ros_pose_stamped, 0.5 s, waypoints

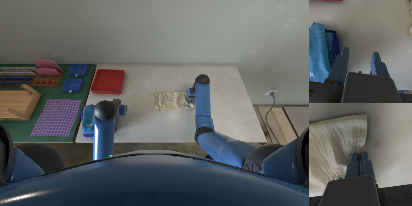R 541 -262 15, 0 3 -100, -1 -100 -3, 6. L 393 184 188, 47 0 -88, -16 -98 -9, 42. Base. Camera 93 0 813, 47 0 -88, 1 -100 0
right_pose: {position: {x: 0.5409, y: -0.2617, z: 0.0146}, orientation: {x: -1.000, y: 0.003, z: -0.001, w: 0.015}}
right_gripper: {position: 0.0063}
left_pose: {position: {x: 0.3933, y: 0.1844, z: 0.1879}, orientation: {x: -0.966, y: 0.089, z: -0.242, w: 0.023}}
left_gripper: {position: 0.0415}
base: {forward: 0.0000, left: 0.0000, turn_left: 0.000}

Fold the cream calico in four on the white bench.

right_pose: {position: {x: 0.5400, y: -0.2593, z: 0.0103}, orientation: {x: -1.000, y: 0.003, z: -0.001, w: 0.020}}
right_gripper: {position: 0.0032}
left_pose: {position: {x: 0.3942, y: 0.1845, z: 0.1876}, orientation: {x: -0.966, y: 0.089, z: -0.242, w: 0.023}}
base: {forward: 0.0000, left: 0.0001, turn_left: 0.000}
